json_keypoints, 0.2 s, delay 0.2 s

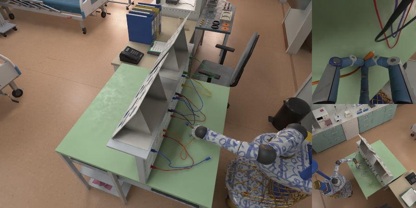R 594 72 34, 12 -54 -84, -75 -60 28, 3, tips 0 -8 133, 9 5 130, -8 7 133. Base. Camera 578 868 1185, 25 -61 -75, -93 -37 0
{"arm": {"points": [579.5, 136.3, 134.5, 602.5, 78.8, 31.0, 585.1, 65.0, 37.4], "thumb": [0.0, -8.3, 133.0], "index": [8.5, 5.1, 130.1], "middle": [-8.0, 6.6, 133.1]}, "base": [0.0, 0.0, 0.000]}

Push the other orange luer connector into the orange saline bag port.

{"arm": {"points": [573.4, 138.6, 144.4, 596.2, 81.0, 41.1, 581.3, 68.9, 46.5], "thumb": [0.0, -0.4, 127.0], "index": [3.7, 2.0, 126.1], "middle": [2.0, -1.4, 125.1]}, "base": [0.2, 0.0, 0.000]}
